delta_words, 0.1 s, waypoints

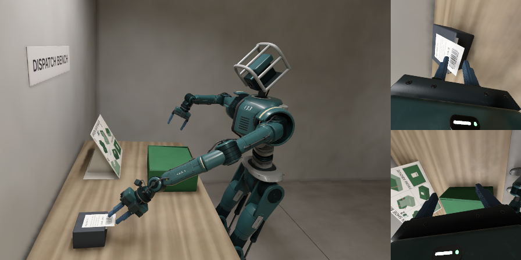R -86 495 1701, -40 91 -8, 90 41 18, 90. L -247 646 863, -72 67 -16, 66 74 14, 33. Base. Camera 733, 3 29 96, 99 -10 0

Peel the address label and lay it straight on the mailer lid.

R right 0 tipright 1 L left 8 down 7 near 2 tipaway 0 B500500500
